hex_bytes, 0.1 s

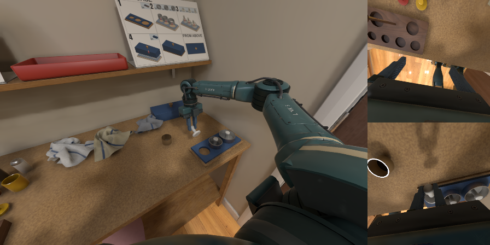R 44 389 502, 10 98 -15, 84 0 54, 23. L -460 263 51, 0 100 0, 85 0 52, 110. Base. Head -32 36. Camera 521, 0 58 81, 100 0 0

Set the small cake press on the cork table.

8567FE7CF7FF8CD80DD22800800800800800800000800800800800800
